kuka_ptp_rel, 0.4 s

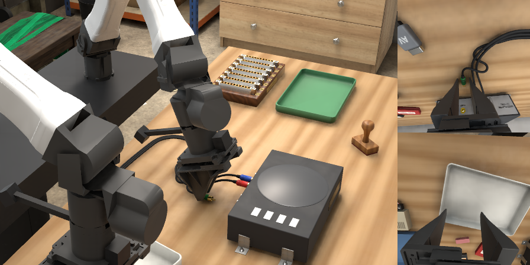R joints -1 30 89 64 90 3, 398 -305 880, -5 1 -100, 7 100 0, 75. L joints 36 39 90 33 102 32, 440 45 815, 38 -1 -93, 3 100 0, 24. Camera 844 -843 1545, -36 77 -53, 91 42 0

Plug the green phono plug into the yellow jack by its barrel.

L: PTP_REL {A1 0.00, A2 0.02, A3 0.23, A4 -0.76, A5 0.00, A6 -0.16}
